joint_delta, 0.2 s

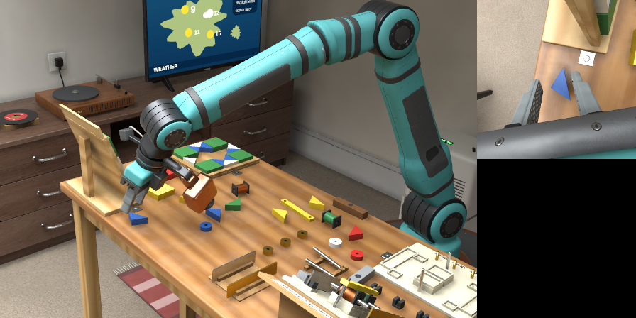R joints 8 21 91 -22 55 -119, 885 -191 51, 21 -34 -91, -85 -52 0, 40. Base. Camera 1343 897 702, -51 -75 -42, -83 55 3

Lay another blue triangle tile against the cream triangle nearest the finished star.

R499503509492489503500 B500500500
